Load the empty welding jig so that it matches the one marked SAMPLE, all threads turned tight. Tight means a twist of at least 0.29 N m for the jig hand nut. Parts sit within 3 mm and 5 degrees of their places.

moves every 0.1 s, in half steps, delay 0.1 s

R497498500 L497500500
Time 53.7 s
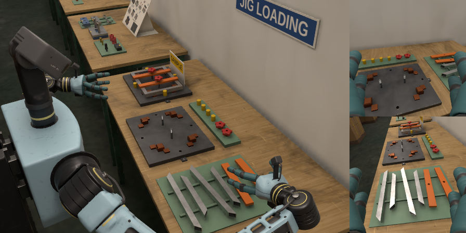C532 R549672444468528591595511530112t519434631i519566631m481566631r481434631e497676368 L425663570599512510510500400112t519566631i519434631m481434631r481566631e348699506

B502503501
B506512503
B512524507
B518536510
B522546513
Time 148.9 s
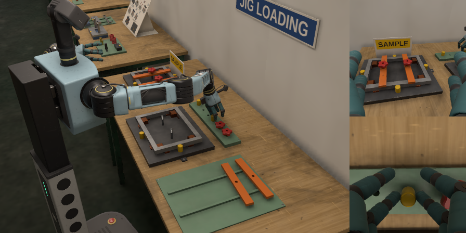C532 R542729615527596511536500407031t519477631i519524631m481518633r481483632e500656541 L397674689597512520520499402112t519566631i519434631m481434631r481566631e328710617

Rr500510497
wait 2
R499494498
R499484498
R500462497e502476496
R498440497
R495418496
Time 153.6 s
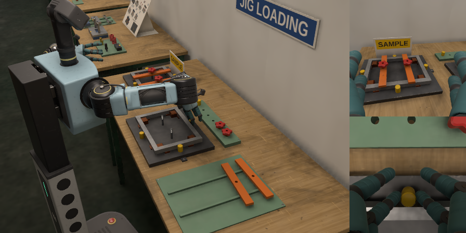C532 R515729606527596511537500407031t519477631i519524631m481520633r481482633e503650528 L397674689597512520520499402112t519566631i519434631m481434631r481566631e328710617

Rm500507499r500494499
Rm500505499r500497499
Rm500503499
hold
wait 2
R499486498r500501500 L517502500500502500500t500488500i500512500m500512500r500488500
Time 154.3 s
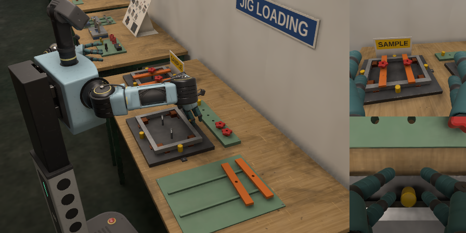C532 R515729606527596511537500407031t519477631i519524631m481527631r481475631e503650528 L397674689597512520520499402112t519566631i519434631m481434631r481566631e328710617

R499472498 L540506501500504503500
R499448498 L580512504499506506500t500489500i500511500m500511500r500489500
R500428497 L611516507499508508500t500489499i500511499m500511499r500489499
R504412495502500499500 L635520506500510510500t500489500i500511500m500511500r500489500
R509408489502500496500 L647524505498512511500t500489500i500511500m500511500r500489500
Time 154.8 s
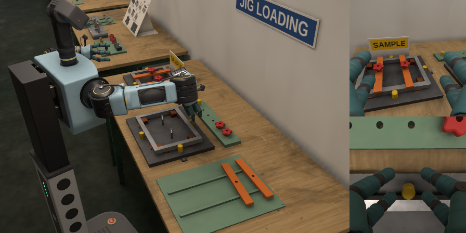C532 R515721606527596511537500407031t519477631i519524631m481527631r481476631e503647527 L409676690598515516516499401087t519551631i519448631m481448631r481552631e328710623

R523416471505498489500 L652524502499512513500t500488500i500512500m500512500r500488500
R544426451508498480500e496464434 L652526499499512513500t500488500i500511500m500511500r500489500
R563438427512496469500 L651528494501512514500t500488500i500511500m500511500r500489500
R579446411515494462500 L652528492501512514500t500488500i500512500m500512500r500488500e582480596
R585452402518494460500 L649530488501514514500t500495500i500512500m500512500r500488500e600482584
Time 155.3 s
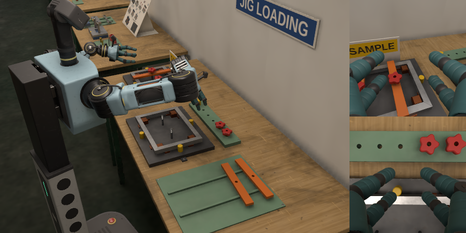C532 R522703599538591516538500408031t519477631i519524631m481527631r481476631e502639515 L443683691597524506506499400052t519532631i519464631m481464631r481536631e336706646

R586454401517494458500 L650530486501514514500t500495500i500505500m500505500r500495500e616486569
R581456404518494460500 L649532481502516516500i500505500m500505500r500495500e626486552
R574456412516494461500 L649534474502516516500t500494498i500507498m500507498r500493498e636484538
R559466428514496468500 L646536466503518518500t500499500i500502500m500502500r500498500e638480524
R541476448511496477500 L644538458503518518500i500501500m500501500r500499500e639474511
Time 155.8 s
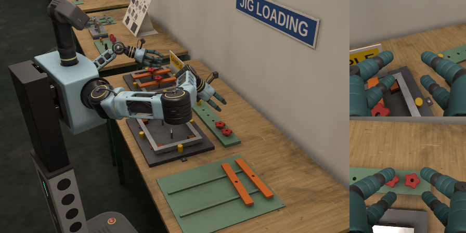C532 R541693579562573530543500410031t519477631i519524631m481527631r481476631e495643487 L477691688594535495494499400032t519523631i519475631m481475631r481525631e362702661

R522486472506498488500 L639540449504520519500e638468499
L634544440505522521500e635460489
L625548427505524521500e630456478
R497498500 L614550413506524523500e623452468
L597552398508524524500e608452459
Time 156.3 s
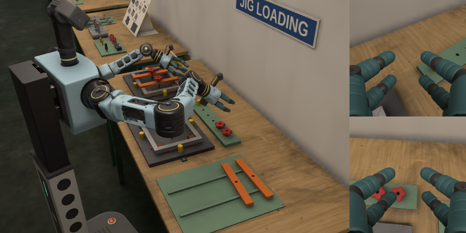C532 R547689572568565534545500410031t519477631i519524631m481527631r481476631e490647479 L508701676585549481478499402031t519524631i519476631m481476631r481524631e392695660

L579554391509524523500
L556558400508522519500
L535560418506516515500
L515552449504510509500
L504538475
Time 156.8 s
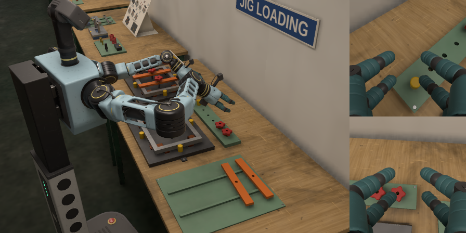C532 R547689572568565534544500410031t519477631i519524631m481527631r481476631e490646479 L524714654572562470462500408031t519524631i519476631m481476631r481524631e411687651

L499522491
hold
hold
L497498500
hold
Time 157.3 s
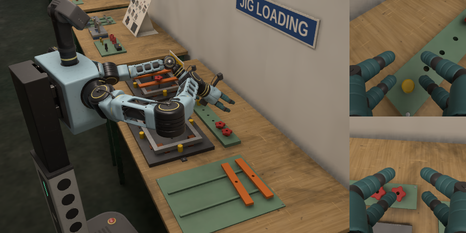C532 R547689572568565534545500410031t519477631i519524631m481527631r481476631e490646479 L525720651570564469460500408031t519524631i519476631m481476631r481524631e412687649

hold
hold
R497498502 L496498501
R495498504 L493496500
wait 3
L496506501
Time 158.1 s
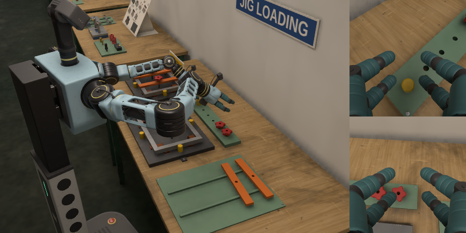C532 R547689572568565534545500410031t519477631i519524631m481527631r481476631e491646479 L525719651570564469460500408031t519524631i519476631m481476631r481524631e412688649

L496514501
L494524499
L494528499
L496526501
L496524501
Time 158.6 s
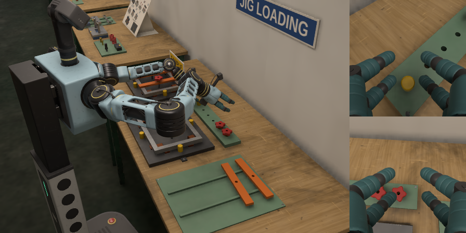C532 R547689572568565534545500410031t519477631i519524631m481527631r481476631e491646479 L525724651570564469460500408031t519524631i519476631m481476631r481524631e411688649

L497518500501500502500
L497514500
hold
hold
hold
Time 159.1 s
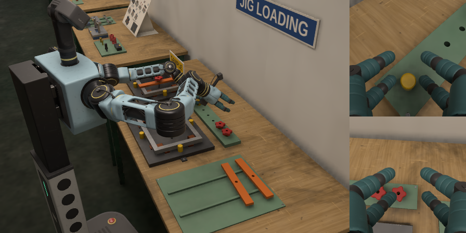C532 R547689572568565534545500410031t519477631i519524631m481527631r481476631e491646479 L525727651570565470460500408031t519524631i519476631m481476631r481524631e412689648

Lm500508500r500492500
Lm500506501r500494501
Lm500507501r500493501
Lm500507500r500493500
Lm500509499r500492500
Lm500510498r500491499
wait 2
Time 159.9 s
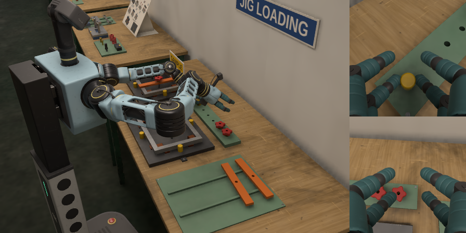C532 R547689572568565534545500410031t519477631i519524631m481527631r481476631e491646479 L525727651570565470460500408031t519524631i519476631m481484633r481517634e412688648

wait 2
L497492500
L497482500499500498500
L497460500
L494436499
L490414497500502500500e499488516
L483402493500506500500e497486517
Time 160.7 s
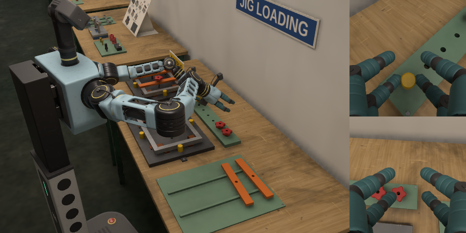C532 R547689572568565534545500410031t519477631i519524631m481527631r481476631e491646479 L525720651570565469460500408031t519524631i519476631m481484633r481518634e411688649

L458414483500518500500
L429436470500530500500
L395464457499544498500
L371484448497554500500
L359496444498560501500e430538523
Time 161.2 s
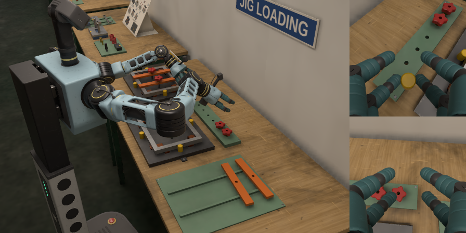C532 R547689572568565534545500410031t519477631i519524631m481527631r481476631e491646479 L511705645563564457444501417031t519524631i519476631m481484633r481518634e405690655

L355500442498562501500e434534518
L354500445498562501500e435528515
L359504449498560501500e438522513
L376514458498552501500
L401530468498542501500
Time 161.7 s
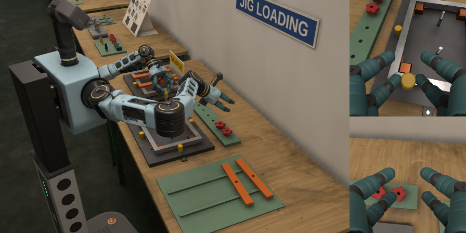C532 R547689572568565534545500410031t519477631i519524631m481527631r481476631e491646479 L480705633540565435414501449031t519524631i519476631m481484633r481518634e388697660

L436550480497528502500
L466562490
L486558495498508501500
L494544499
L496524498
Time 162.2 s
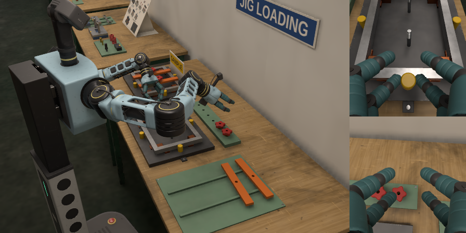C532 R547689572568565534545500410031t519477631i519524631m481527631r481476631e491646479 L469716630528564429407500463031t519524631i519476631m481484633r481518634e380701659

hold
L497502500
hold
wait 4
L497502500
L497506500
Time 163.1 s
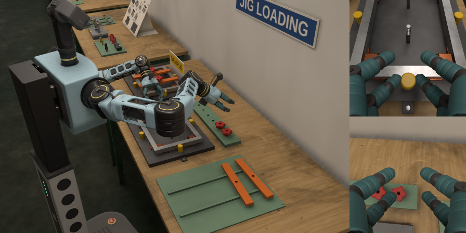C532 R546689572568565534545500410031t519477631i519524631m481527631r481476631e491646479 L469719630528564429407500464031t519524631i519476631m481484633r481518634e380702659

L497510500
L497510500
L497510500
L499510498
L499512498
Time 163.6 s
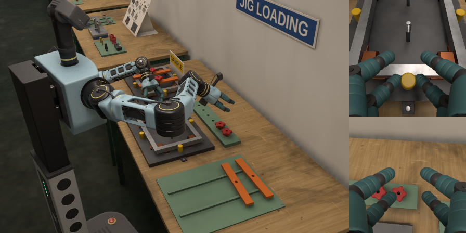C532 R546689572568565534545500410031t519477631i519524631m481527631r481476631e491646479 L469721630528564429407500464031t519524631i519476631m481484633r481518634e379702658

L497512500
L497512500
L497512500
L497512500
L497512500
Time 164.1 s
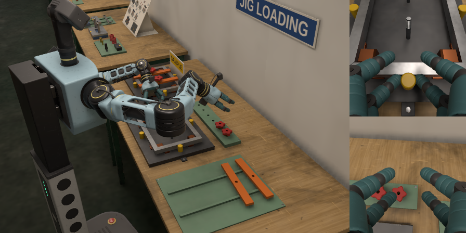C532 R546689572568565534545500410031t519477631i519524631m481527631r481476631e491646479 L469724629528564428407500464031t519524631i519476631m481484633r481518634e379703658

L497512500
L497512500
L497510500
hold
L498502501
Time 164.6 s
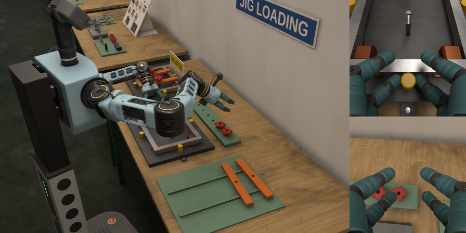C532 R546689572568565534545500410031t519477631i519524631m481527631r481476631e491646479 L469727629528564428407500464031t519524631i519476631m481484633r481518634e378703657

hold
hold
hold
Lm500492500r500508500
Lm500493499
hold
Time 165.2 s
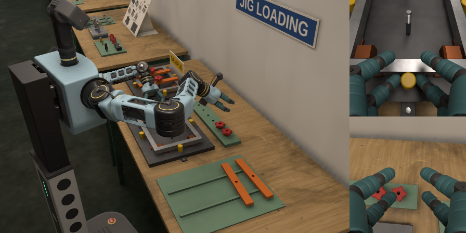C532 R546689572568565534545500410031t519477631i519524631m481527631r481476631e491646479 L469727629528564429407500464031t519524631i519476631m481482633r481520634e379703657

Lm500494499r500507499
Lm500497499r500503498
Lr500502498
Lr500500498
hold
Lm500501500
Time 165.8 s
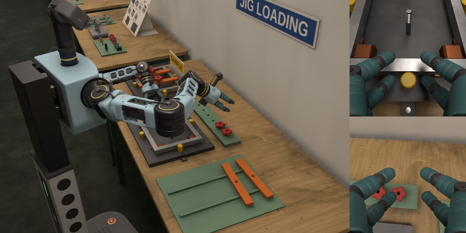C532 R547689572568565534545500410031t519477631i519524631m481527631r481476631e491646479 L469727630528564429407500464031t519524631i519476631m481475631r481527631e378703657

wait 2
R502504486498512504500t500496500i500504500r500496500 L497486500
R509510469494526512500 L497470500
R520522442492550523500 L497442500e512492506
R529532417491568536500 L497422500500498500500
R537540397493584545500 L497412507500494500500
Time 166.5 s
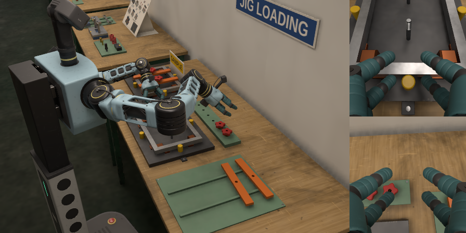C532 R549692565567572519527501404038t519473631i519527631m481527631r481473631e491646480 L469721630528564429407500464031t519524631i519476631m481476631r481527631e379703658

R541544386498592548500 L497414517500484500500
R541546382505596551500 L499430536498466501500
R541546379512598551500 L497446554498448501500
R541544379520596548500 L494462573500436500500e443502509
R541544379524596544500 L489472584499428498500
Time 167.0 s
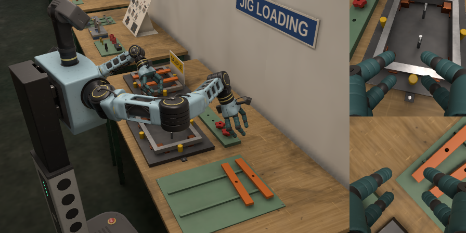C532 R558703539535592485458501409038t519473631i519528631m481527631r481472631e494645485 L469705637543565437418500443031t519524631i519476631m481476631r481527631e377700662

R541548379530594538500 L487476591499424498500
R540550385532590531500 L485476595499422498500
R531554403530574521500 L481476597500422500500e445498503
R522558428524554512500 L478476600500422500500e453498500
R512564459514530505500 L472476601502422499500e462498498
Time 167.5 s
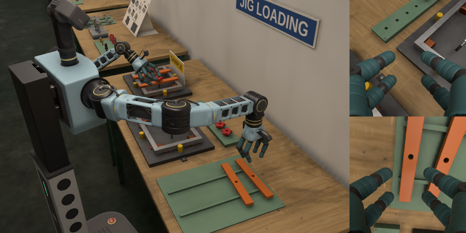C532 R566715515501600496411500455038t519473631i519528631m481527631r481472631e495649486 L467699658571564472463500407031t519524631i519476631m481476631r481527631e362699664

R504564482 L468476602502422499500e467496499
R499552496 L463476603502422499500e477496499
R497536500499500498500 L459478604500422500500e487498499
R497520500 L453476603500422500500e496498501
L449476601501422502500e504498502
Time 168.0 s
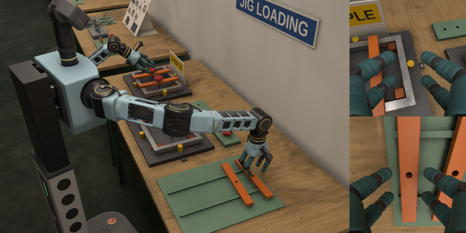C532 R567727511499600500407500463038t519473631i519528631m481527631r481472631e496653488 L460694682575564516522499402031t519524631i519476631m481476631r481527631e355699663

L446478596501424502500e511496505
L447480587501428502500e517496507
L454484570501442502500
L466488549501458502500
L480494527501476502500
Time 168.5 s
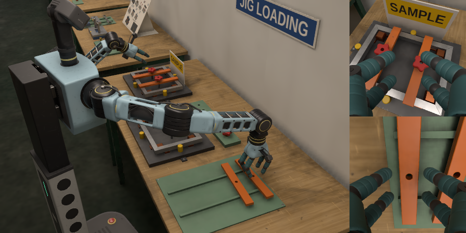C532 R567728511500600500407500463038t519473631i519528631m481527631r481472631e496654488 L450689702557564551567499426031t519524631i519476631m481476631r481527631e356698664

hold
hold
hold
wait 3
L497502500
hold
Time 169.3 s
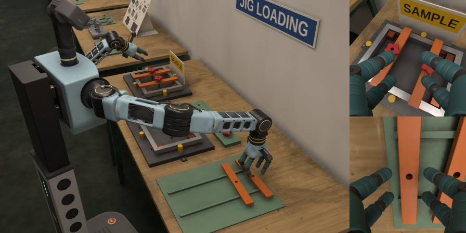C532 R567728511500600500407500463038t519473631i519528631m481527631r481472631e496654488 L448689705553564555572500431031t519524631i519476631m481476631r481527631e357698665

hold
hold
R497508500
R497520500
R497530500
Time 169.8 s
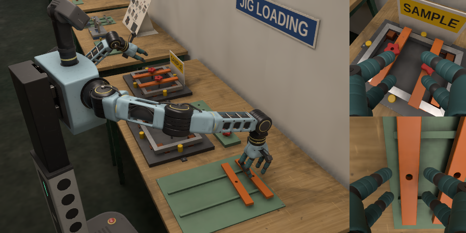C532 R567729511500600500407500463038t519473631i519528631m481527631r481472631e496654488 L448689705553564555572500431031t519524631i519476631m481476631r481527631e357698665

R497532500
R497528500
R497520500
hold
R497504500
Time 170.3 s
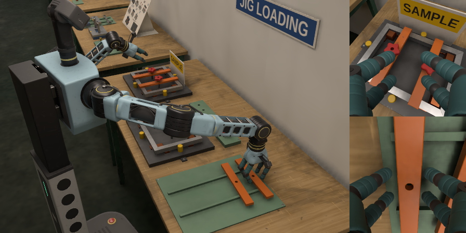C532 R567735511499600500407500463038t519473631i519528631m481527631r481472631e497656490 L448689705553564555572500431031t519524631i519476631m481476631r481527631e357698665

hold
hold
hold
Rt500506500i500494500m500494500r500506500
Ri500490500r500511500
Rt500506500i500495500m500494500r500505500
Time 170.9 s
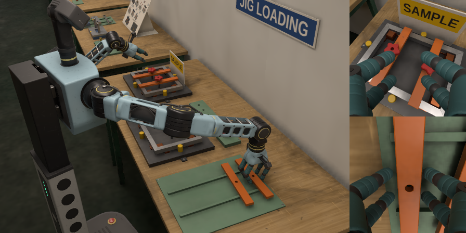C532 R567735511500600500407500463033t519476631i519525631m481525631r481475631e497656490 L448689705553564555572500431031t519524631i519476631m481476631r481527631e357698665

Rt500506500i500500499m500499500r500505500
Rt500505499i500492498m500492498r500507498
Rt500512495i500478492m500478492r500520492
R497496500t500519491i500467485m500467484r500530485
R497486500m500469485
R497470500i500470486m500470486r500528487e500482497
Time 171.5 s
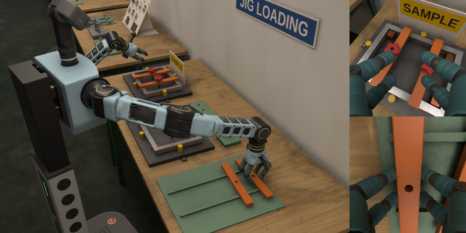C532 R567736511500600500407500463024t519481630i519521631m481521631r481481631e497656490 L448689704553564555572500431031t519524631i519476631m481476631r481527631e357698665

R498442501e496474491
R496418501i500469485r500528486
R489398505500498500500m500470485
R483396514500494500500
R464414536500484500500
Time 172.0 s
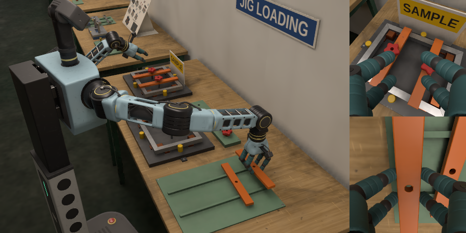C532 R567722511500600500407500463024t519481630i519521631m481521631r481481631e495652487 L448689704553564555572500431031t519524631i519476631m481476631r481527631e357698665

R443438558500474500500 L497500500
R421464582500462500500
R405480598500456500500
R397490606501452502500
R395494608501450502500
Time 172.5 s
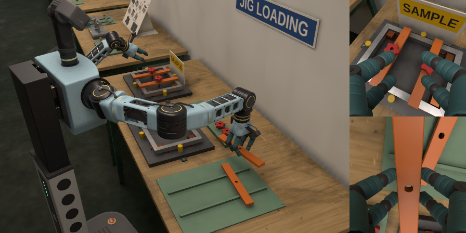C532 R553712527501600500419501442024t519481630i519521631m481521631r481481631e492649480 L449689704553564555572500431031t519524631i519476631m481476631r481527631e357698665

R395496608500448503500m500469485r500529485e509490516
R395496608500448503500e516488526
R394494609501448502500e520486535
R394494609501450502500e524488544
R394494609501450502500e528486556
